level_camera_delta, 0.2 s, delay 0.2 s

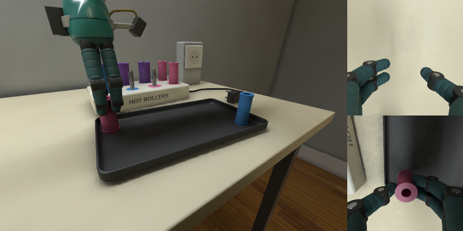R -118 84 247, 2 100 0, 55 -1 -84, 23, tips 0 -21 145, 12 18 147, -12 20 147. L -421 -7 62, 2 100 1, -54 0 84, 46, tips 0 32 146, 12 -31 147, -12 -31 147. Base. Head -33 24. Camera 943, 0 41 91, 100 0 0

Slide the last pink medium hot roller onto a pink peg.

R500500500500500500485t500506498i500494498m500496499 L500500500500500500501t500500500i500500500m500500500 B500500500
